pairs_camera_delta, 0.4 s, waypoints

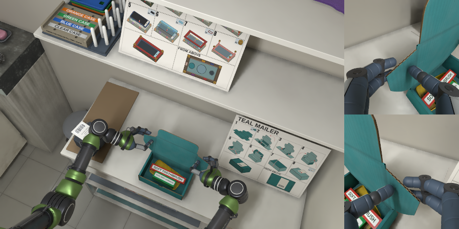R 131 201 1330, -24 -50 83, 97 -19 17, 14, tips 0 -19 130, 12 11 131, -12 14 131. L -107 106 1366, 77 -5 63, 41 80 -44, 20, tips 0 20 145, 12 -17 147, -12 -17 147. Base. Camera 1407, 5 -50 -87

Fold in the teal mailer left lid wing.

R: position x=-4 y=+4 z=-4 rotation rx=-1.6 ry=+2.9 rz=+4.4 grip=-4 thumb thumb_x=+0 thumb_y=+4 thumb_z=-2 index index_x=+0 index_y=-5 index_z=-2 middle middle_x=+0 middle_y=-2 middle_z=-1 | L: position x=-1 y=+6 z=-7 rotation rx=-0.4 ry=-4.1 rz=-4.5 grip=-11 thumb thumb_x=+0 thumb_y=-4 thumb_z=+0 index index_x=+0 index_y=+8 index_z=+0 middle middle_x=+0 middle_y=+5 middle_z=+0 | base forward=+0 left=+0 turn_left=+0.0
